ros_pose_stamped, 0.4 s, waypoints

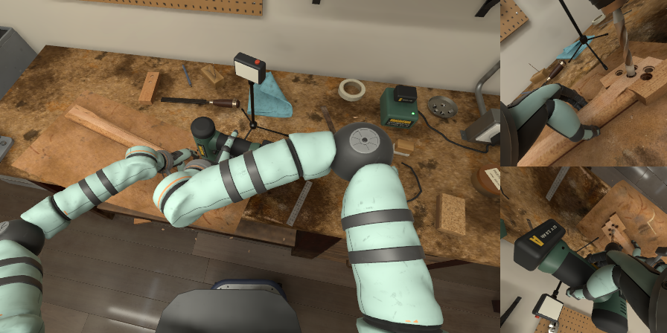R 466 -9 273, 91 -40 8, 16 16 -97, 36, tips 17 20 107, 29 66 106, 5 71 106. L 518 147 19, -8 -15 -98, -90 44 0, 38, tips 13 -14 104, 18 -64 105, 4 -65 105. Base. Camera 153 -71 750, 45 4 -89, 1 -100 -4
right_pose: {position: {x: 0.4661, y: -0.0093, z: 0.2729}, orientation: {x: -0.309, y: 0.603, z: -0.569, w: 0.467}}
right_gripper: {position: 0.0360}
right_thumb: {thumb_x: 0.0173, thumb_y: 0.0201, thumb_z: 0.1067}
right_index: {index_x: 0.0291, index_y: 0.0663, index_z: 0.1064}
right_middle: {middle_x: 0.0046, middle_y: 0.0712, middle_z: 0.1060}
left_pose: {position: {x: 0.5178, y: 0.1466, z: 0.0190}, orientation: {x: 0.529, y: -0.844, z: 0.045, w: 0.075}}
left_gripper: {position: 0.0379}
left_thumb: {thumb_x: 0.0128, thumb_y: -0.0140, thumb_z: 0.1044}
left_index: {index_x: 0.0181, index_y: -0.0641, index_z: 0.1054}
left_middle: {middle_x: 0.0041, middle_y: -0.0650, middle_z: 0.1053}
base: {forward: 0.0000, left: 0.0000, turn_left: 0.000}

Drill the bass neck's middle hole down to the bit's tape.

right_pose: {position: {x: 0.4657, y: -0.0093, z: 0.2693}, orientation: {x: -0.309, y: 0.607, z: -0.568, w: 0.463}}
right_gripper: {position: 0.0214}
right_thumb: {thumb_x: 0.0215, thumb_y: 0.0648, thumb_z: 0.0854}
right_index: {index_x: 0.0194, index_y: 0.0387, index_z: 0.0996}
right_middle: {middle_x: 0.0034, middle_y: 0.0604, middle_z: 0.1054}
left_pose: {position: {x: 0.5171, y: 0.1462, z: 0.0183}, orientation: {x: 0.530, y: -0.844, z: 0.046, w: 0.074}}
left_gripper: {position: 0.0234}
left_thumb: {thumb_x: 0.0178, thumb_y: -0.0470, thumb_z: 0.0934}
left_index: {index_x: 0.0173, index_y: -0.0422, index_z: 0.0993}
left_middle: {middle_x: 0.0036, middle_y: -0.0494, middle_z: 0.1004}
base: {forward: -0.0001, left: -0.0002, turn_left: 0.000}
